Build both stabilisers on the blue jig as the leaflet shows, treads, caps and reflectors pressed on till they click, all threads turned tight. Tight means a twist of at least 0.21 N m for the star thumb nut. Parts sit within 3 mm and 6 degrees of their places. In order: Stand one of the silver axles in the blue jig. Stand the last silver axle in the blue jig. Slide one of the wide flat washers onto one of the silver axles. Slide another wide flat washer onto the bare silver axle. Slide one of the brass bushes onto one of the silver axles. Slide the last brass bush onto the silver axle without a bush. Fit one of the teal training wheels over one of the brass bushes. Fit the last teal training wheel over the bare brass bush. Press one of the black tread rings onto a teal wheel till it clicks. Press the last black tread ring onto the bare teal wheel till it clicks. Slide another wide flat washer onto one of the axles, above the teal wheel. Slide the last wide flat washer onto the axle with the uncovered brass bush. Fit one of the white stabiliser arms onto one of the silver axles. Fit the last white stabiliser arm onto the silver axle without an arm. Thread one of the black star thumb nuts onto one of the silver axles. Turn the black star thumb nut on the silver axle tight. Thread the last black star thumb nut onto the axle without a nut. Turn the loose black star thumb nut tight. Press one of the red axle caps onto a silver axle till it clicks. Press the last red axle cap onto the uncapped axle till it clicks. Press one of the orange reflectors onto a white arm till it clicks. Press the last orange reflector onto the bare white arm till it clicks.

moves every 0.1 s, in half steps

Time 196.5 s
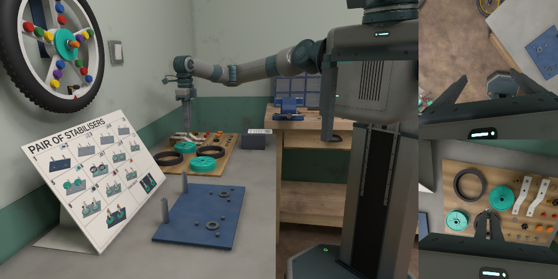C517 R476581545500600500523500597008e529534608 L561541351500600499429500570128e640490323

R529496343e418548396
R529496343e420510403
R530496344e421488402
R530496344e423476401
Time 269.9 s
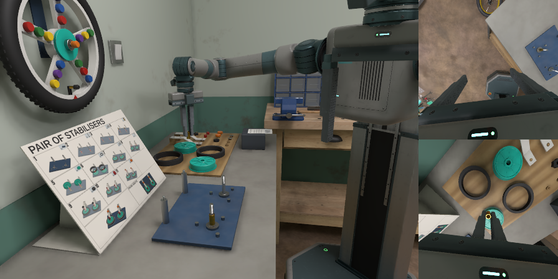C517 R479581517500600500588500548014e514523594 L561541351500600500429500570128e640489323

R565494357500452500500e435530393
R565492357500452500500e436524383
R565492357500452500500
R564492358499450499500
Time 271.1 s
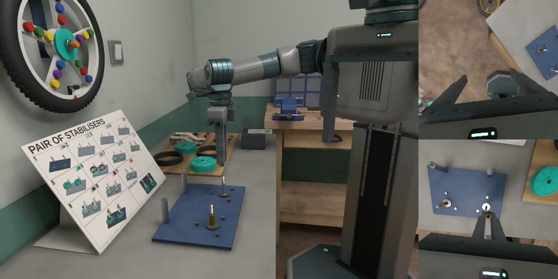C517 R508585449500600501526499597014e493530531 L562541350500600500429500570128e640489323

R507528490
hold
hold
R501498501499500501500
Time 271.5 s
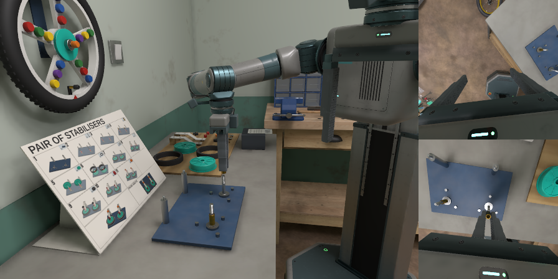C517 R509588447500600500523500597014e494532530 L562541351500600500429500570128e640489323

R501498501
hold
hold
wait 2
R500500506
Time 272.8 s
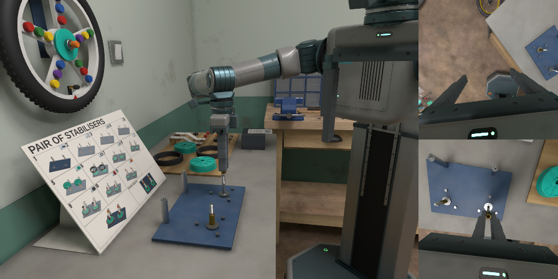C517 R509588447500600500523500597014e494532531 L562541351500600500429500570128e640489323

R501510501
R500512503
R500512503
R500512503
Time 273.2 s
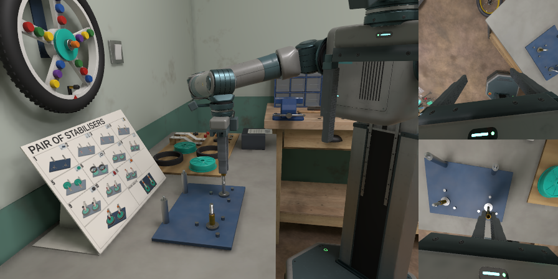C517 R509591448500600500523500597014e494533531 L562541351500600500429500570128e640489323

R501512501
R503510503
R503510503
R501512501
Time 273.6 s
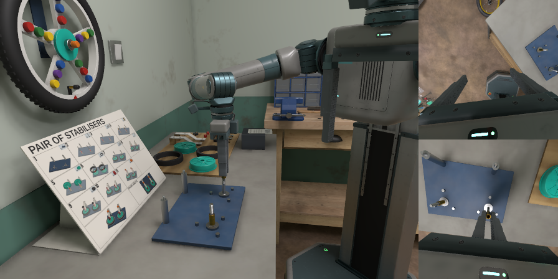C517 R509592448500600500523500597014e494534531 L562541351500600500429500570128e640489323

R501512501
R501512501
R501512501
R501512501
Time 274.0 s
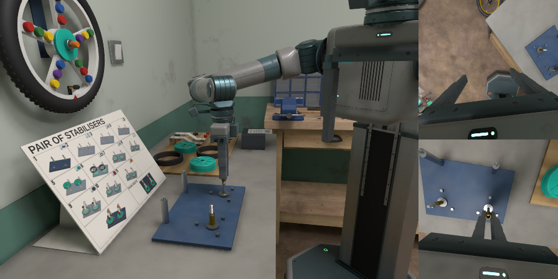C517 R509595448500600500524500597014e494536531 L562541351500600500429500570128e640489323

R501512501
R501510501
R500510503
R500512503
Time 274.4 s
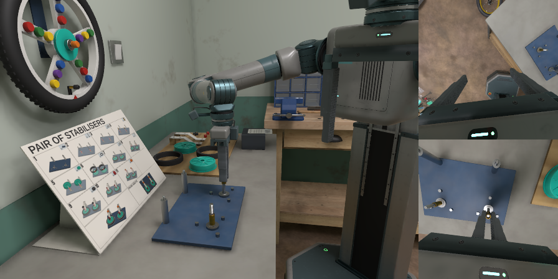C517 R509597447500600500524500597014e495537531 L562541351500600500429500570128e640489323

R501498501
hold
hold
hold
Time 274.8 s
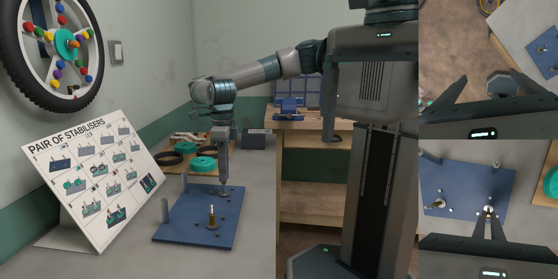C517 R509597447500600500523500597014e495537531 L562541351500600500429500570128e640490323

hold
hold
hold
R500500506
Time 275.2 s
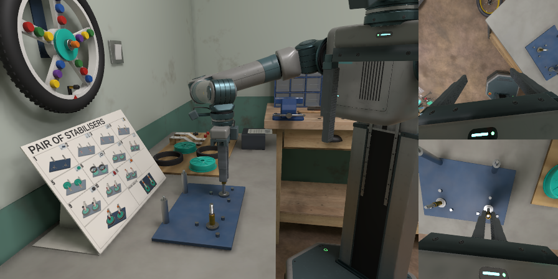C517 R509597447500600500523500597014e495537531 L562541351500600500429500570128e640489323

R499502507
R497502503
R497502500
R501498496
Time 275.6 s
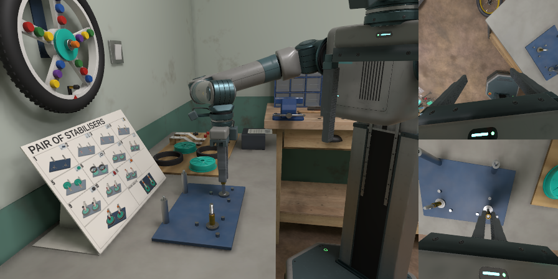C517 R508598448500600500523500597014e495537531 L562541351500600500429500570128e640489323

R504498496
R507498498
R507498504
R505498507
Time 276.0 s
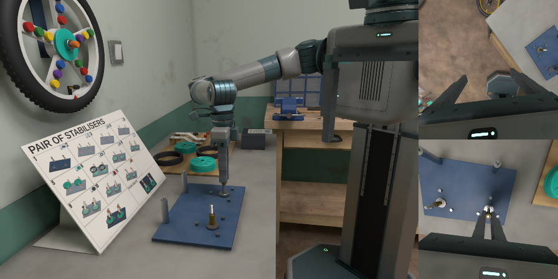C517 R509598447500600500523500597014e495537531 L562541351500600500429500570128e640489323

R503498508
R499498507
R496498504
R497498500
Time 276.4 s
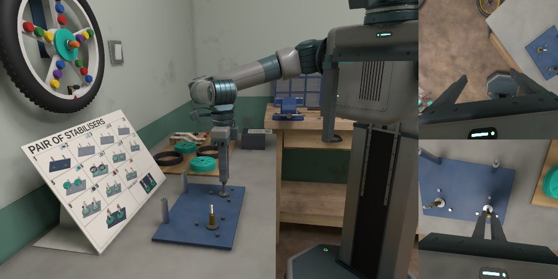C517 R509598448500600500523500597014e495537532 L562541351500600500429500570128e640489323

R500500497
R501504499
R501508501
R501512501
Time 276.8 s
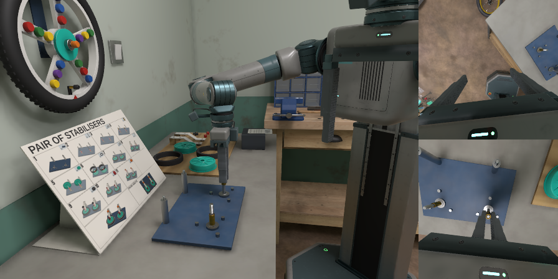C517 R509598448500600500523500597014e495538531 L562541351500600500429500570128e640489323

R501512501
R501512501
R501512501
R501512501
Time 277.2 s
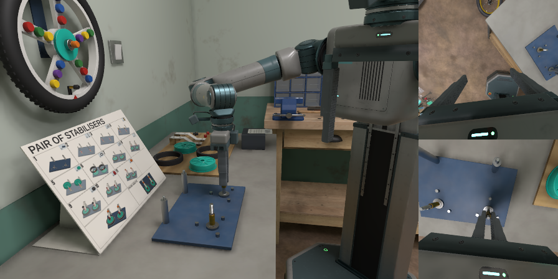C517 R509601448500600500523500597014e495539531 L562541351500600500429500570128e640489323

R501512501
R501512501
R501512501
R501512501
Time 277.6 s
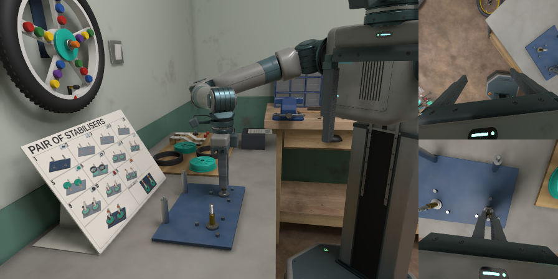C517 R509603447500600500523500597014e496540531 L562541351500600500429500570128e640489323

R500512503
R500512503
R500512503
hold
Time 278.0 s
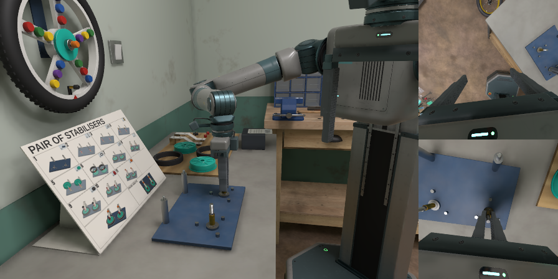C517 R509605448500600500523500597014e496542532 L562541351500600500429500570128e640489323

hold
hold
R501500501500500500512
R501498501
hold
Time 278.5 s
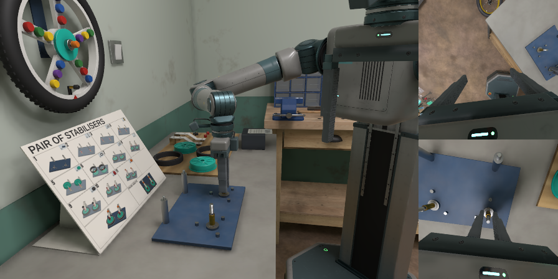C517 R509606448500600500523500597026e496542532 L562541351500600500429500570128e640490323

R501492501
R503476503
R502452504
R499418507
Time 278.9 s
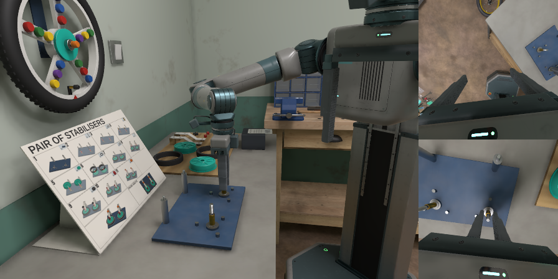C517 R509602448500600500523500597026e496540532 L562541351500600500429500570128e640489323

R495396520e486440506
R486410557
R472442599501500499540
R464474629501500499540
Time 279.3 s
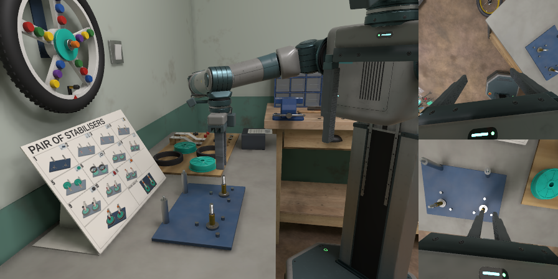C517 R506588455500600500523500597028e494532539 L562541350500600500429500570128e640489323

R460492642500500500540
R461502645500500500540
R461506645500500500540
R459506644501500499521
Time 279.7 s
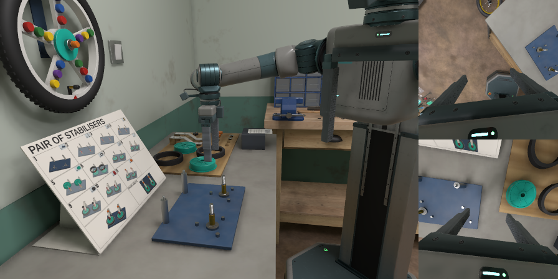C517 R500587477500600499523501597108e499529565 L562541351500600500429500570128e640489323

R460506642
R463516634e557478619
R468528622e556480602
R476544589e543494571
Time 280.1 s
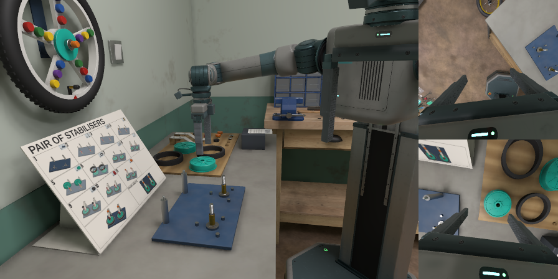C517 R493590503500600499523500597119e509525586 L562541351500600500429500570128e640489323

R486552555e526506537
R494546524e511510512
R500534508
hold
